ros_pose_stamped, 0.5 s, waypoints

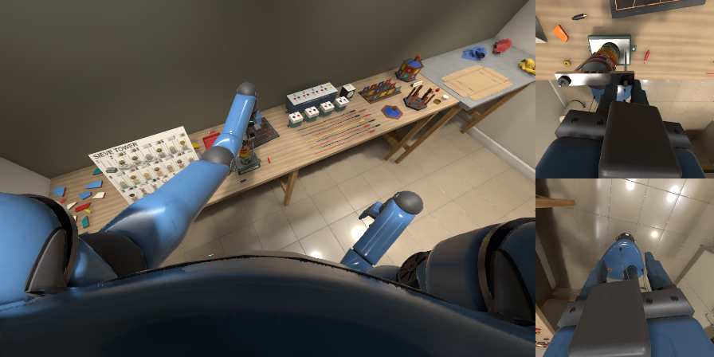R 316 -416 168, 0 0 -100, -65 -76 0, 69. L 699 111 251, 0 0 -100, 28 -96 0, 27. Base. Camera 96 3 909, 48 2 -87, 5 -100 0
right_pose: {position: {x: 0.3161, y: -0.4159, z: 0.1682}, orientation: {x: 0.939, y: -0.343, z: -0.001, w: 0.001}}
right_gripper: {position: 0.0687}
left_pose: {position: {x: 0.6995, y: 0.1105, z: 0.2510}, orientation: {x: -0.990, y: -0.142, z: 0.000, w: 0.002}}
left_gripper: {position: 0.0267}
base: {forward: 0.0000, left: 0.0000, turn_left: 0.000}

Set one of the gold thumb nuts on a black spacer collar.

right_pose: {position: {x: 0.3162, y: -0.4158, z: 0.1682}, orientation: {x: 0.939, y: -0.343, z: -0.001, w: 0.001}}
left_pose: {position: {x: 0.6999, y: 0.1115, z: 0.2657}, orientation: {x: -0.990, y: -0.142, z: 0.000, w: 0.001}}
left_gripper: {position: 0.0266}
base: {forward: 0.0001, left: 0.0000, turn_left: 0.000}
